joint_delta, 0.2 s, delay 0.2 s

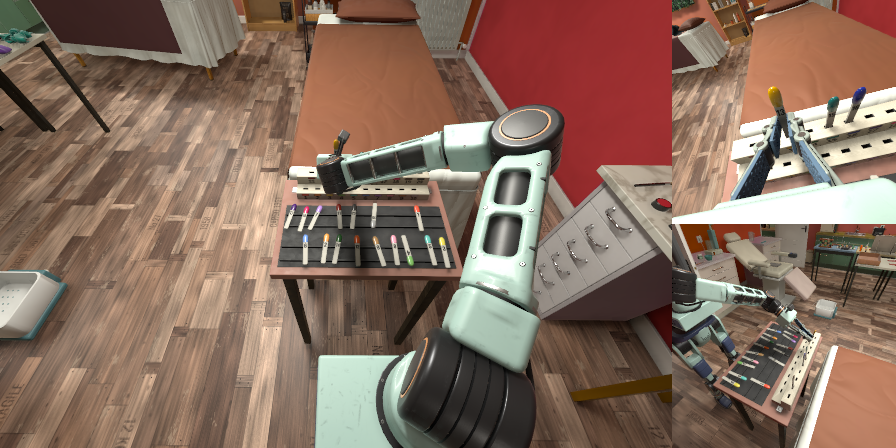R joints 31 73 66 112 32 -65 109, 692 137 138, 85 -1 -53, -2 -100 0, 13. Torso joints 439. Base. Camera -6 135 714, 61 0 -80, 0 -100 0

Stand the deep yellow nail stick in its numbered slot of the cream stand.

R484556448508323428583495 B500500500
